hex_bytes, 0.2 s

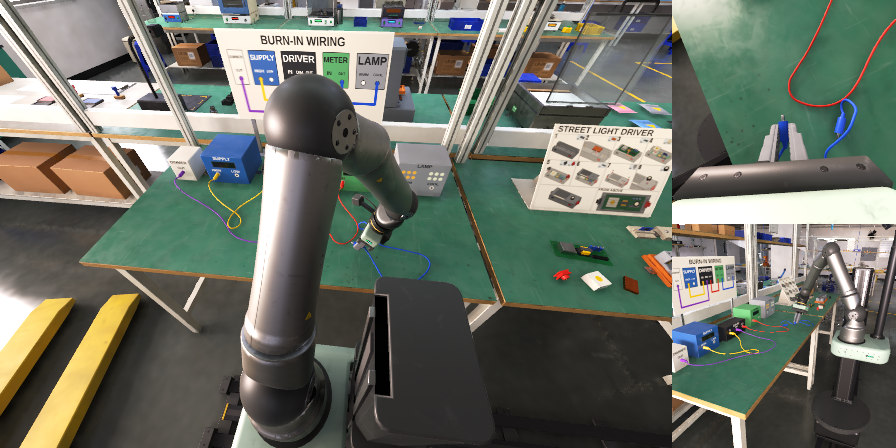R 72 601 464, -36 92 17, 44 0 90, 12. Base. Head -84 48. Camera 660, 0 74 67, 100 0 0

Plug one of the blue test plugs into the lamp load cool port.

6F8A887136FB810A2FFED800800800800800
